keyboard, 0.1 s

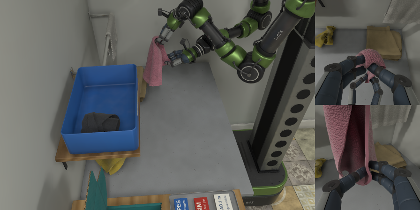R 24 741 1098, -88 43 19, 21 0 98, 0, tips 0 -8 142, 12 9 144, -12 8 144. L -9 616 1088, -57 82 3, 5 0 100, 0, tips 0 7 142, 12 -10 145, -12 -9 144. Base. Camera 1001, -2 68 73, 100 3 0

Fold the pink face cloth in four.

R> thumb 0 3 -2 index 0 -3 -1 middle 0 -3 -1
